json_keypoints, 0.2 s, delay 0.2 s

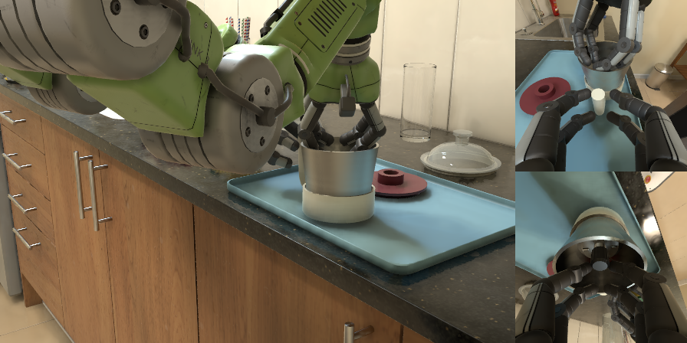R 473 -30 94, 27 28 -92, -71 70 0, 22, tips 18 -20 144, 18 18 144, -18 11 142, -18 -12 142. L 479 50 72, -13 -85 -51, -99 15 1, 25, tips 19 19 146, 18 -22 147, -18 -16 144, -18 17 144. Base. Camera -192 -585 333, 65 70 -30, 73 -68 -1
{"right": {"points": [440.9, -63.0, 205.0, 488.3, -44.4, 94.3, 458.3, -15.0, 94.4], "thumb": [17.5, -19.9, 143.5], "index": [18.4, 18.1, 143.7], "middle": [-18.4, 10.8, 142.2], "ring": [-18.4, -11.9, 141.8]}, "left": {"points": [494.7, 151.7, 133.3, 456.2, 53.0, 72.6, 501.1, 46.2, 72.2], "thumb": [18.9, 19.4, 145.6], "index": [18.4, -22.0, 146.9], "middle": [-18.4, -15.8, 144.2], "ring": [-18.4, 16.5, 144.5]}, "base": [0.0, 0.0, 0.000]}

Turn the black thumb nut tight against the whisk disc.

{"right": {"points": [441.1, -62.5, 204.7, 480.5, -36.3, 93.9, 466.2, -22.3, 94.0], "thumb": [18.4, -15.1, 143.7], "index": [18.4, 10.4, 141.8], "middle": [-18.4, 12.5, 142.2], "ring": [-18.4, -12.7, 142.1]}, "left": {"points": [494.8, 151.8, 133.4, 454.2, 53.4, 72.7, 503.3, 46.0, 72.3], "thumb": [18.9, 22.0, 146.0], "index": [18.4, -23.4, 146.9], "middle": [-18.4, -22.1, 146.4], "ring": [-18.4, 21.8, 146.0]}, "base": [-0.1, 0.0, 0.000]}
